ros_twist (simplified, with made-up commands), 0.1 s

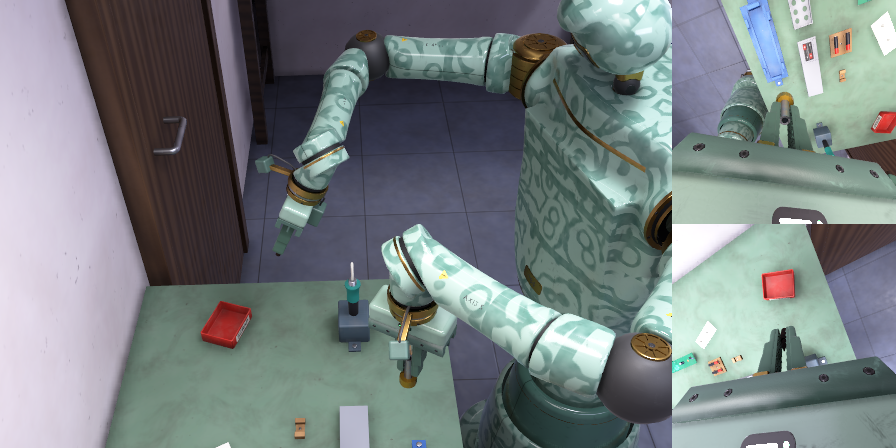R 566 -181 1018, 39 -7 -92, -46 -88 -13, 8. L 456 182 1072, 0 0 -100, 69 -72 1, 11. Base. Camera 714 791 1932, -19 -72 -67, -96 28 -4

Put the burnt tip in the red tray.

right_twist: {linear: {x: 0.115, y: -0.037, z: -0.061}, angular: {x: -0.18, y: -0.36, z: 0.52}}
right_gripper: {position: 0.000}
left_twist: {linear: {x: 0.000, y: 0.000, z: 0.000}, angular: {x: 0.00, y: 0.00, z: 0.00}}
left_gripper: {position: 0.000}
cmd_vel: {linear: {x: 0.000, y: 0.000}, angular: {z: 0.00}}
